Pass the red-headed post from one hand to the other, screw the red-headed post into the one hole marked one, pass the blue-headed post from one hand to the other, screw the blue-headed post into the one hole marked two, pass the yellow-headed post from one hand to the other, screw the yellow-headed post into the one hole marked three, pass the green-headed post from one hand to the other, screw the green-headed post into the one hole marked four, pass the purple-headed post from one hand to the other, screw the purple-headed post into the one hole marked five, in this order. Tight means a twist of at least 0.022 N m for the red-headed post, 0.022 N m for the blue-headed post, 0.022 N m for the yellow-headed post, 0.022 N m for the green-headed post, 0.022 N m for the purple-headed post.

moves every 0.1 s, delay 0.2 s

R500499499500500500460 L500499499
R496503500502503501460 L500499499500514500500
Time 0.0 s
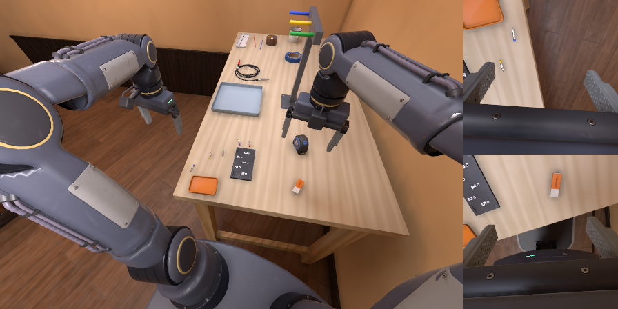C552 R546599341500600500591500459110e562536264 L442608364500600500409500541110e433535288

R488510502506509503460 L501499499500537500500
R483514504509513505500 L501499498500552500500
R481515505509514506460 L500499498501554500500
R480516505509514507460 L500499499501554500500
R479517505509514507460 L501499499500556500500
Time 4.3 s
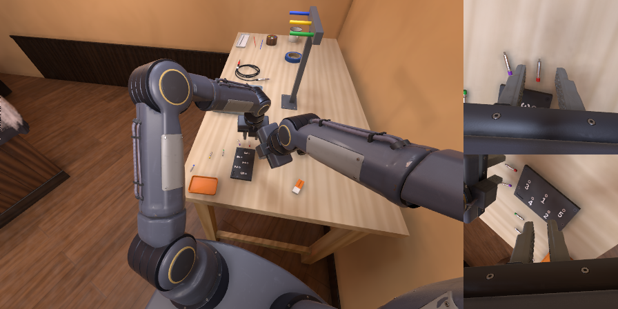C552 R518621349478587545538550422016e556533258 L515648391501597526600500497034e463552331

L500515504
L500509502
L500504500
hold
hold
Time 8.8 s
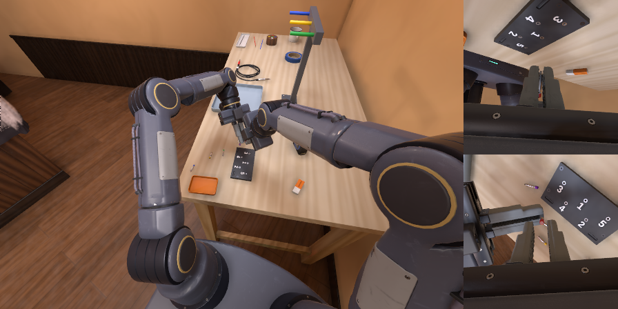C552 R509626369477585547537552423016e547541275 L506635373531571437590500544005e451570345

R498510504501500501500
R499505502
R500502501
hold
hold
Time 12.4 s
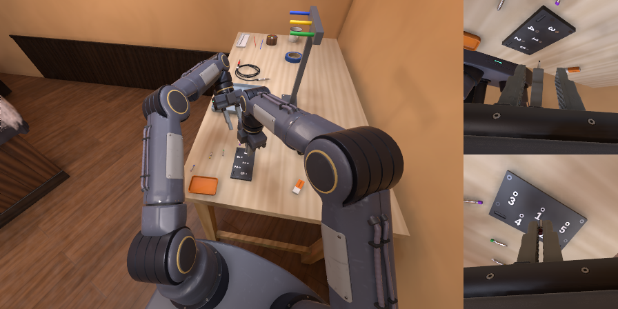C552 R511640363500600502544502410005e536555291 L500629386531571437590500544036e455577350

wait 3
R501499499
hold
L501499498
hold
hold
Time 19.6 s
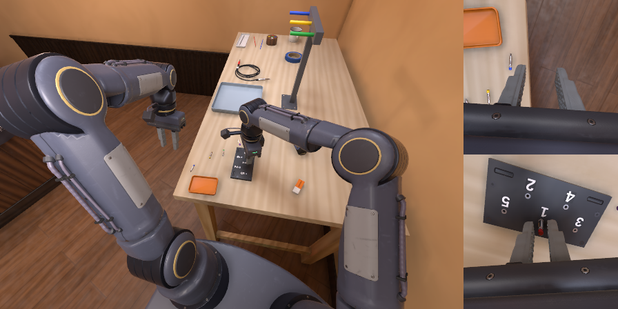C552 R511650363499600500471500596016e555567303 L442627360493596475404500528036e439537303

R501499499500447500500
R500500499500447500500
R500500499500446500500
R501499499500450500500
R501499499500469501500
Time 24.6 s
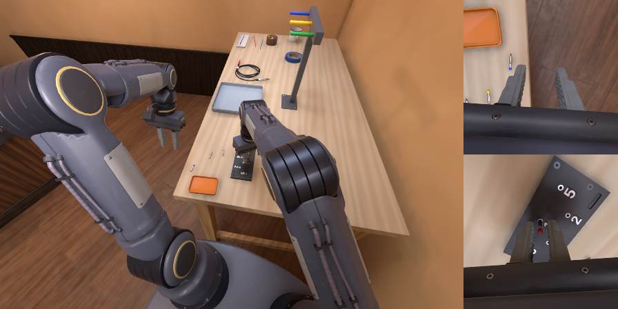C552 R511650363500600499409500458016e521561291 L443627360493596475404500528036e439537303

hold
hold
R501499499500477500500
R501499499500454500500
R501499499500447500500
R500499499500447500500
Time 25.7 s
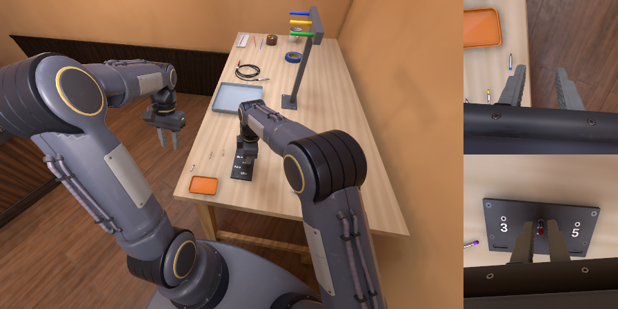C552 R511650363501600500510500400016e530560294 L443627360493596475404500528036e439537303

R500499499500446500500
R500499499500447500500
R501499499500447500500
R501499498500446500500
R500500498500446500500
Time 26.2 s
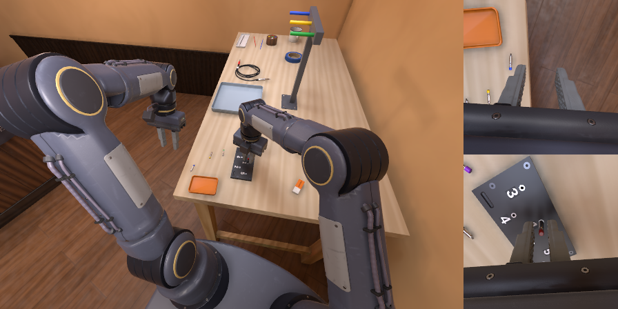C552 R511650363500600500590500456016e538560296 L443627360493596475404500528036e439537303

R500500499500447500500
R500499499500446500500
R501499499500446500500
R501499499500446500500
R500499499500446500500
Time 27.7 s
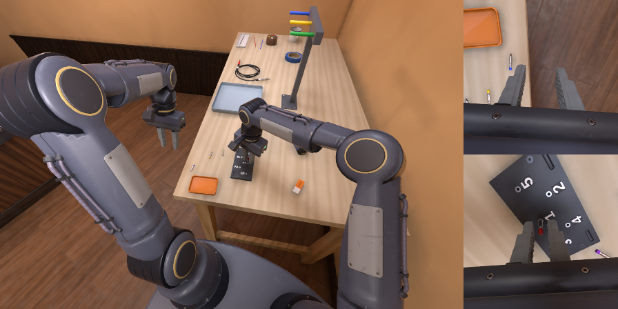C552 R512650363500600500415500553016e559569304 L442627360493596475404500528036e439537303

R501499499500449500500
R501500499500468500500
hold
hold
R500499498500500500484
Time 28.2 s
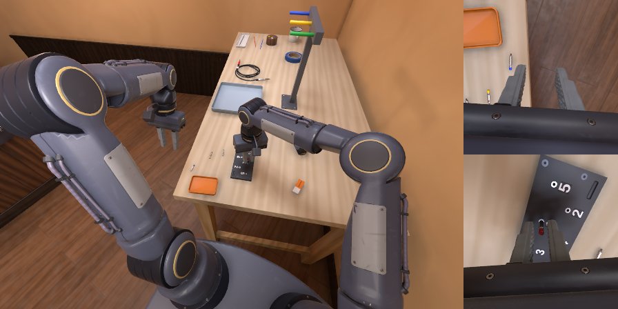C552 R512650363501600499403500478016e562573306 L442627360493596475404500528036e439537303

hold
R500499499
hold
hold
hold
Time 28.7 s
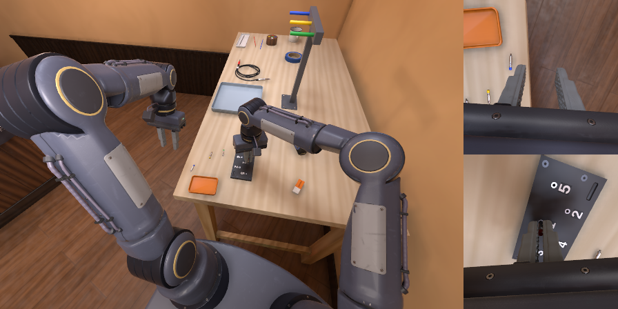C552 R511650363501600499403500477005e562573306 L442627360493596475404500528036e439537303

R500499499501504500500
R500499499501523500500
R500499499500543501500
R500499499500551501500e496495498
R500499499500553500500
R500499499500554499500
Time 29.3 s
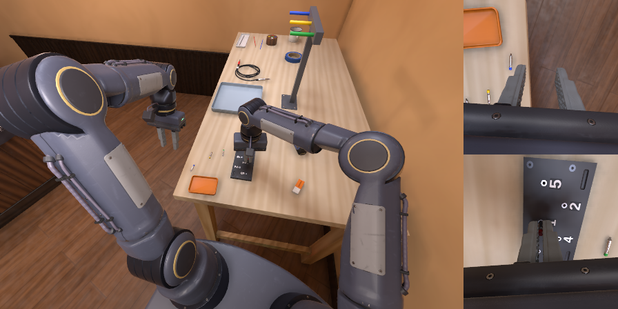C552 R511650363500600499401500511005e561572305 L442627360493596475404500528036e439537303

R501499499500553499500
R501499499501553500500
R501499499501554500500
R501499499500553500500
R501499499500554500500
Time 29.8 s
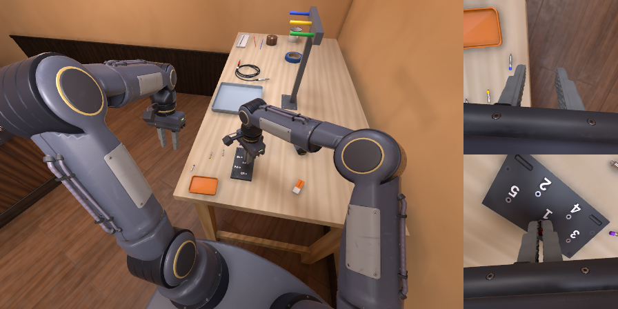C552 R511650363499600500456500590005e557567303 L442627360493596475404500528036e439537303

R501499499500553499500
R501499499500554499500
R501499499500555500500
R501499499500553500500
R501499499500553500500
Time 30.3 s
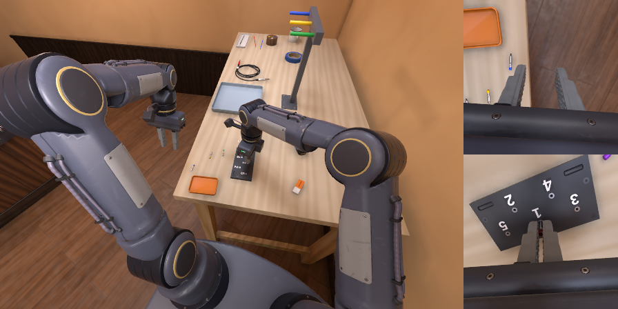C552 R511650363500600500553500585005e550563300 L442627360493596475404500528036e439537303

R501499499500553500500
R501499499500554500500
R500499499500554500500
R500499499500553499500
R500499499500553500500
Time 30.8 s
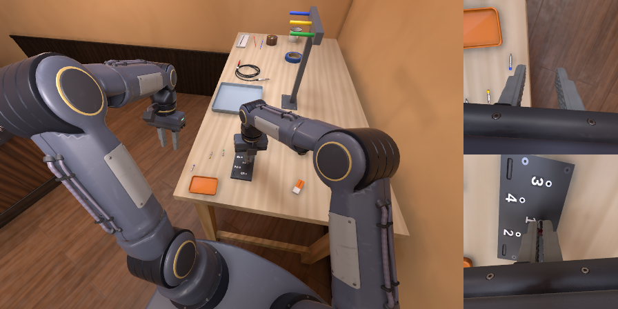C552 R512650363499600501600501500005e543561298 L443627360493596475404500528036e439537303

R501499499500553500500
R500499499500553500500
R500499499500555500500
R500499499501553500500
R500499499501553500500e488501497
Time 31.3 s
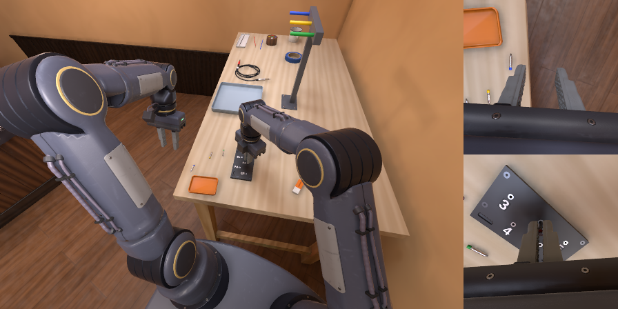C552 R512650363500600500553500415005e535560295 L442627360493596475404500528036e439537303

R500499499500554500500
R500499499500554500500
R500499499501553500500
R500499499501554500500
R500499499500550500511
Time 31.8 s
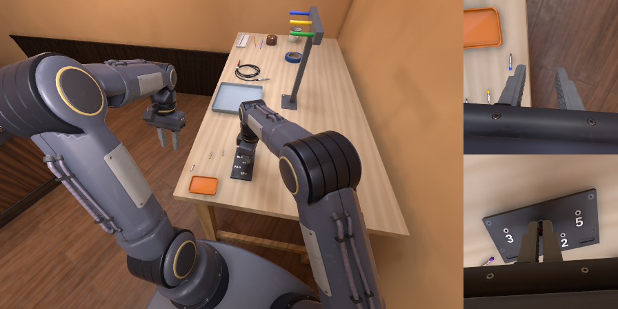C552 R512650363501600499457500410005e527560293 L442627360493596475404500528036e439537303

R500499499500531500500
R500499499500512500500
R501499499
hold
hold
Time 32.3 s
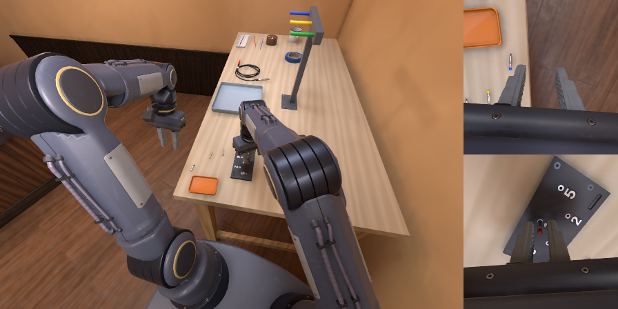C552 R511650363500600499409500458016e522561292 L443627360493596475404500528036e439537303

hold
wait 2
R501499499501477500500
R501499499501454500500
R501499499500446500500
R500499499500447500500
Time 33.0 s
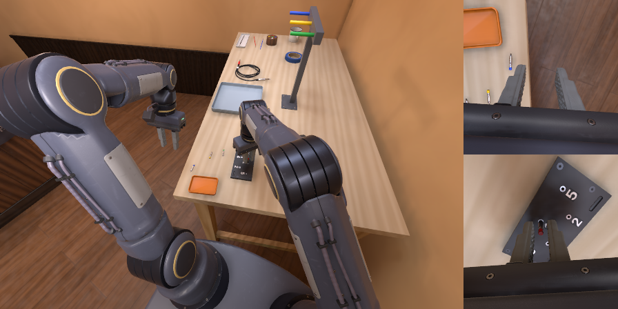C552 R512650363500600499415500447016e523561292 L443627360493596475404500528036e439537303

R500499499500446500500
R500499499500446500500
R500499499500446500500
R501499499500446500500
R501499499500447500500
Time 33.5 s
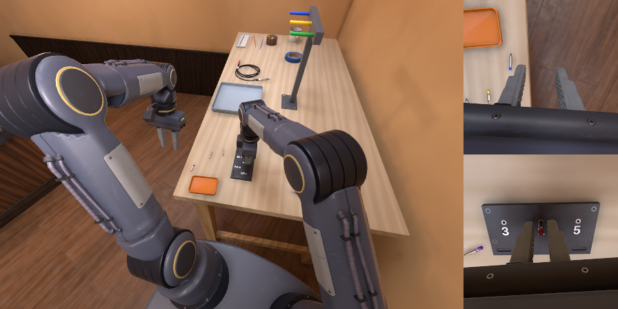C552 R512650363501600500500500400016e531560294 L443627360493596475404500528036e439537303

R500499499500447500500
R500500499500447500500
R501500498500447500500
R501499498500447500500
R500499499500446500500
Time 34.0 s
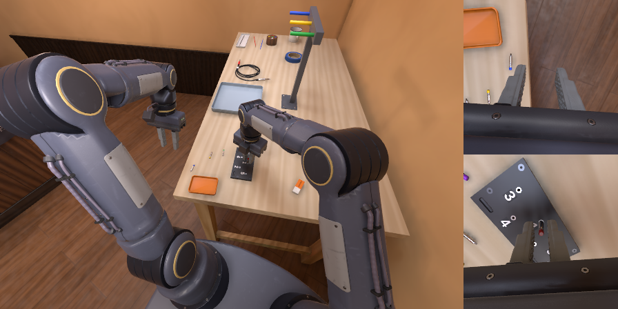C552 R512650363501600501585500448016e539560296 L442627360493596475404500528036e439537303

R500499499499446500500
R500499499499446500500
R500499499500447500500
R501500499500446500500
R501500498500445500500
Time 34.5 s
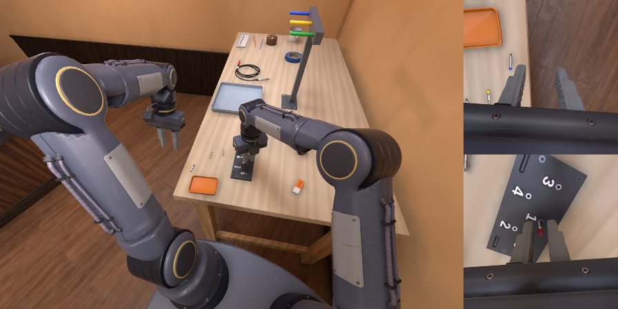C552 R511650363500600500590500544016e547562299 L442627360493596475404500528036e439537303

R500499499500447501500
R500499499500446501500
R501500499500446500500
R500499499501446500500
R500499499501447500500
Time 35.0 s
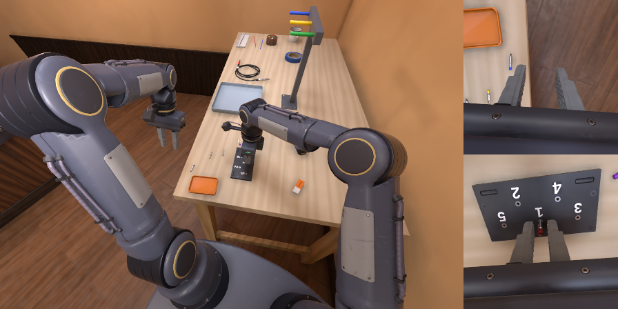C552 R512650363499600500510501599016e554565302 L442627360493596475404500528036e439537303

R501499498500446500500
R501499498500446500500
R500499499500447500500
R500500499500446500500
R501500499500446500500
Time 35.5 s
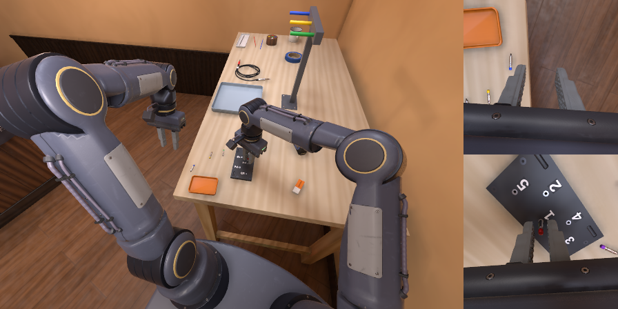C552 R512650363500600499421500562016e559569304 L442627360493596475404500528036e439537303

R501499499500450500500e509511505
R500499499500469500500
hold
hold
R500499499501500500484
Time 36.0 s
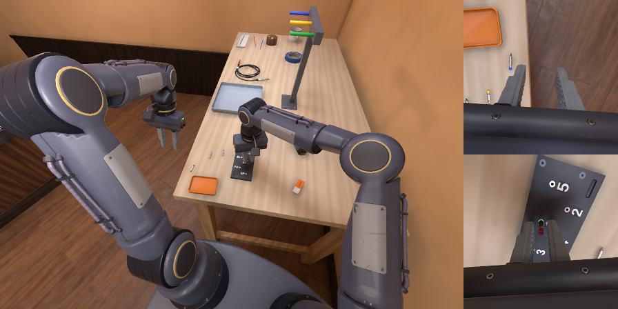C552 R512650363501600499402500479016e562574307 L442627360493596475404500528036e439537303

hold
hold
hold
hold
hold
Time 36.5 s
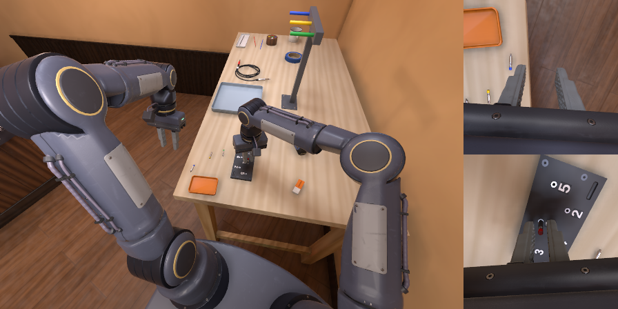C552 R511650363501600500403501477008e562574306 L442627360493596475404500528036e439537303

R501499499500504501500
R501499499500522500500
R500499499500542500500
R500499499500552500500
R500499499500554500500
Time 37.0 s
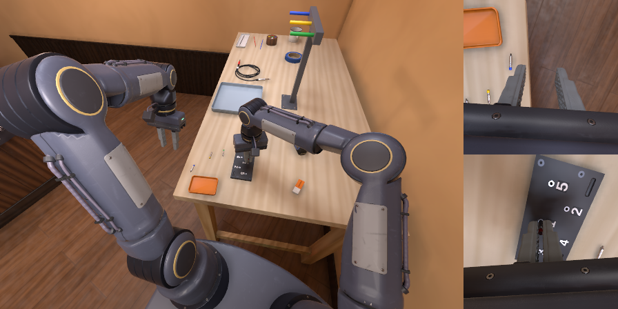C552 R511650363500600499400500491005e562573306 L442627360493596475404500528036e439537303

R500499499500554500500
R500499499500555500500
R500499499500554500500
R500499499500553500500
R500499499500554500500
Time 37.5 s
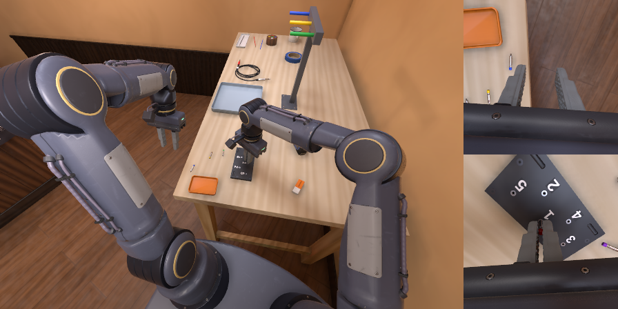C552 R511650363499600499439500579005e557569304 L442627360493596475404500528036e439537303

R500499499500555500500
R500499499501555500500
R500499499501554500500
R500499499500553500500
R500499499500553500500
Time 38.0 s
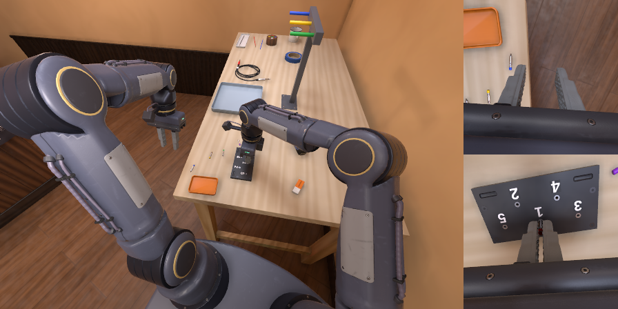C552 R511650363499600500535500594005e552564301 L442627360493596475404500528036e439537303

R500499500500554500500
R500499500500554500500e489498497
R500499500501553500500
R500499500501554500500
R501499500501555500500
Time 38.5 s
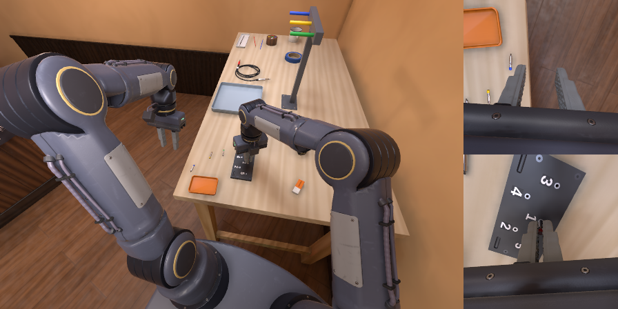C552 R511650363500600500598500521005e545561299 L442627360493596475404500528036e439538303

R501499500501554500500
R501499499501553500500
R501499499500554500500
R501499499500553500500
R501499499500553500500
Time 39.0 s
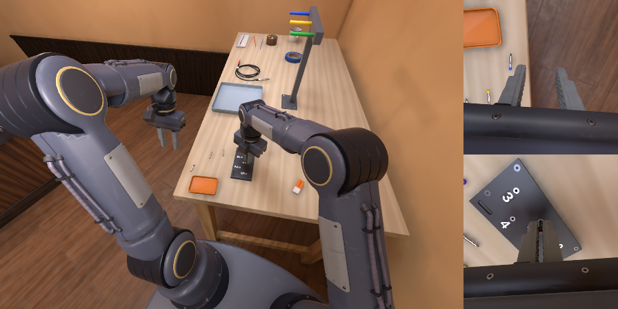C552 R511650363500600500569500427005e537559296 L442627360493596475404500528036e439537303

R501499499500555499500
R501499499500553499500
R501499499501554500500
R501500499501553500500
R501500499500554499500
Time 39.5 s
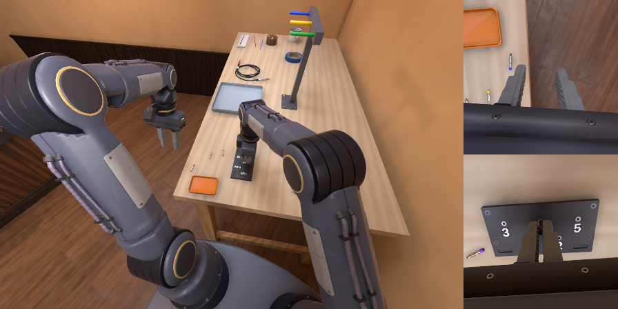C552 R511650363501600499475500403005e529560294 L443627360493596475404500528036e439537303

R501499499500551499511
R501499499500533500500
R501499499500511500500
hold
hold
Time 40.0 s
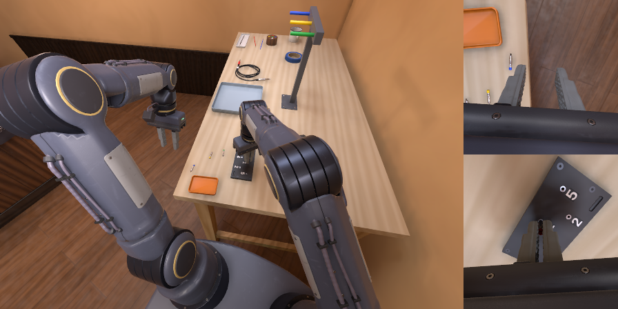C552 R512650363500600499410500457005e522561292 L443627360493596475404500528036e439537303

R500500498
hold
hold
hold
R500499499500478500500
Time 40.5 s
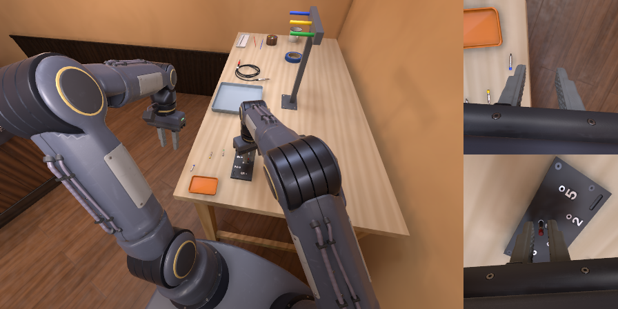C552 R512650363500600499409500458016e522561292 L443627360493596475404500528036e439537303

R500499499500455500500
R501499499500445500500
R501499499500447500500
R500499499500447501500
R500499499500446501500
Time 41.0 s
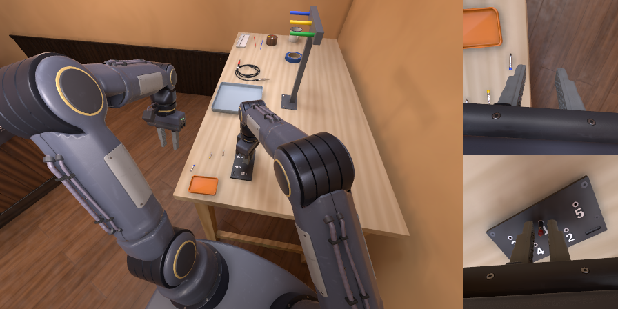C552 R512650363501600499452500412016e526560293 L443627360493596475404500528036e439537303

R501499499500447500500
R501499499501447500500
R500499499500447500500
R500499499500447500500
R500500499500446500500
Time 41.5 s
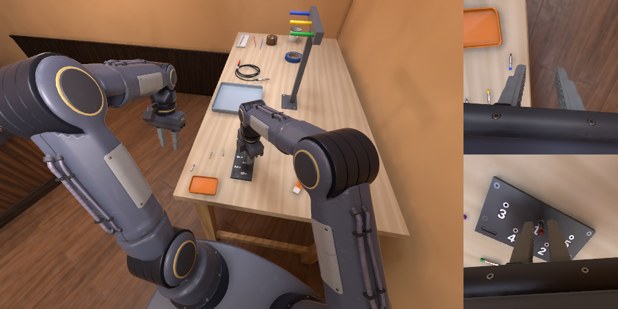C552 R512650363501600501549500413016e534559295 L443627360493596475404500528036e439537303

R501499499500447500500
R501499499500447500500
R500499499500446500500
R500499498500446500500
R500499498500445500500
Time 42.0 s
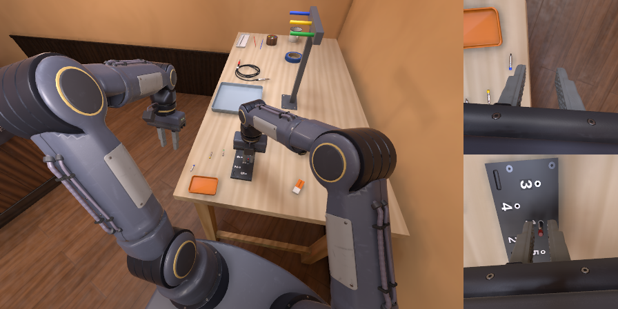C552 R512650363500600501600500494016e542560297 L443627360493596475404500528036e439537303

R501499499500446500500
R501500499500446500500
R500500499500446500500
R500499498500447500500
R500499499500447500500
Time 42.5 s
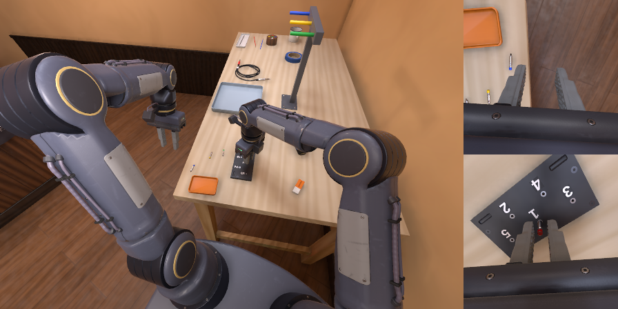C552 R511650363499600500557500582016e550563300 L442627360493596475404500528036e439537303

R501500499500446500500
R500500499500446500500
R500499499500446500500
R501499499500446500500
R501499499500447500500
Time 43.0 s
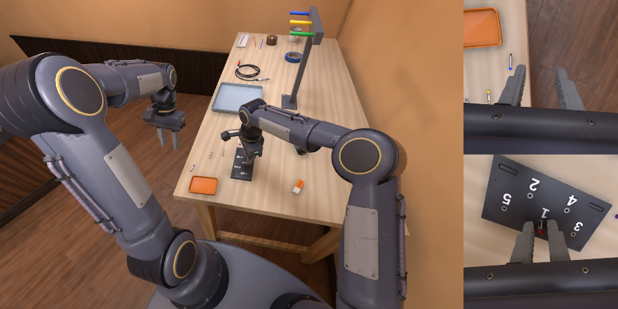C552 R511650363500600499460500592016e556567303 L442627360493596475404500528036e439537303

R501499499500447500500e511511505
R500499499500447500500
R501500498500446500500
R500500498500449501500
R501499499500469501500
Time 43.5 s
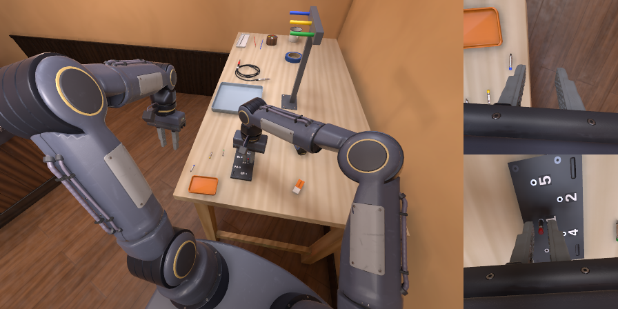C552 R511650363500600499401501515016e560572306 L442627360493596475404500528036e439537303

hold
R500499499
R500499499501500500484
hold
hold
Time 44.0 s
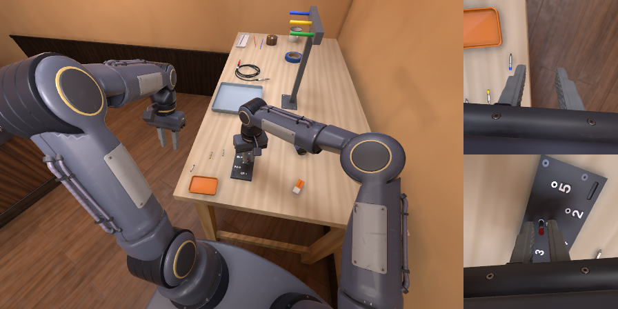C552 R512650363500600499403500478016e563574306 L442627360493596475404500528036e439537303

hold
hold
hold
R501499499500504500500
R500499499500523500500
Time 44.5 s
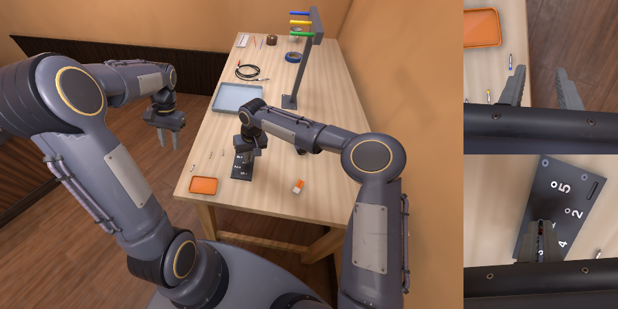C552 R511650363500600500403500477005e563574306 L442627360493596475404500528036e439537303

R500499499500543500500
R500499499500552500500
R500499499500553500500
R500499499500553500500
R500499499500553500500
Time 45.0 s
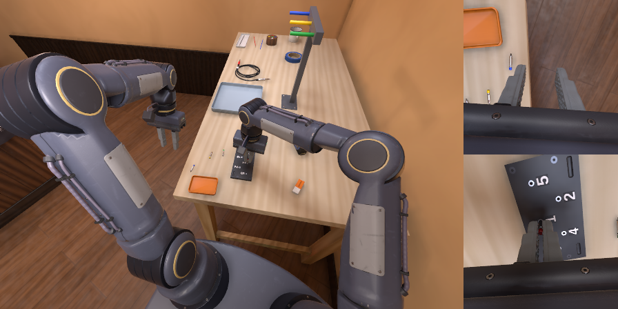C552 R511650363500600499408500540005e560571305 L442627360493596475404500528036e439537303

R500499499500554500500
R500499499500553500500e493495497
R500499499500553500500
R500499499500554500500
R500499499500553500500
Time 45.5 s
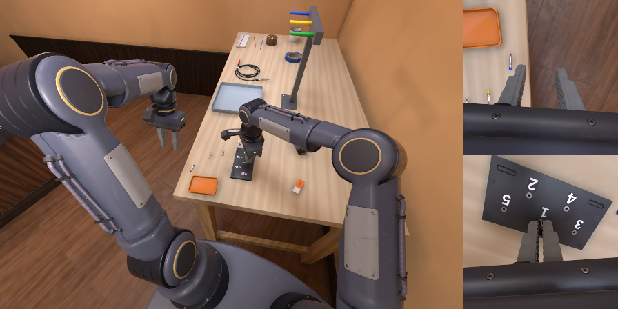C552 R512650363499600499485500599005e556567303 L442627360493596475404500528036e439537303

R500499499501554500500
R500499499501553500500
R500499499500553500500
R500500500500554500500
R500500500500553500500
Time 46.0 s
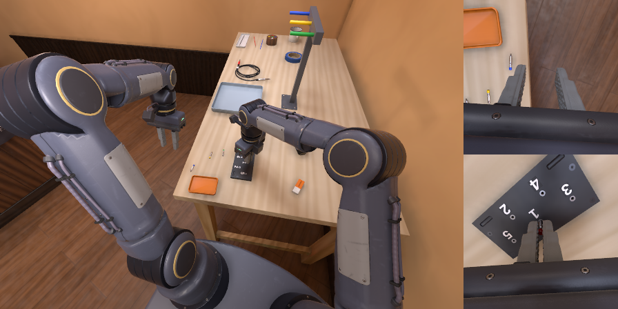C552 R511650363500600500576500565005e550563300 L442626360493596475404500528036e439537303

R500500500501553500500
R500500500501554500500
R501500500501554500500
R501499500501554500500
R501500499501553500500
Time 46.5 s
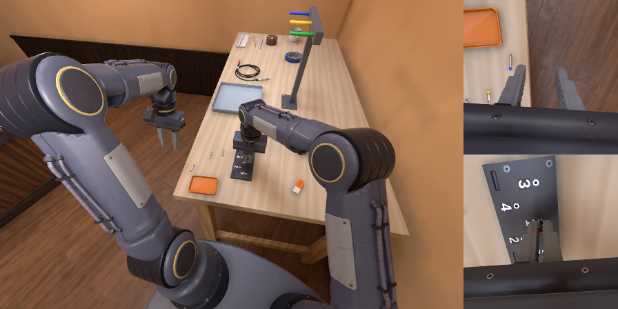C552 R511650363500600500595500470005e542561298 L442627360493596475404500528036e439537303

R501500499500553500500
R501500499500553500500
R501500499500554499500
R501500499500554499500
R501500499500554500500
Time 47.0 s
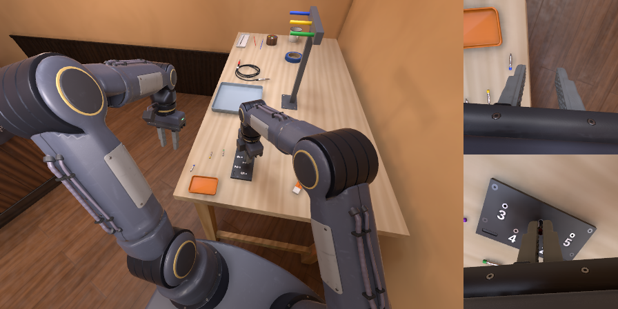C552 R511650363500600500526500403005e534559295 L443627360493596475404500528036e439537303

R501500499501554500500
R501500499500553499500
R501500499500554499500
R501500499500550499511
R501499499500533500500
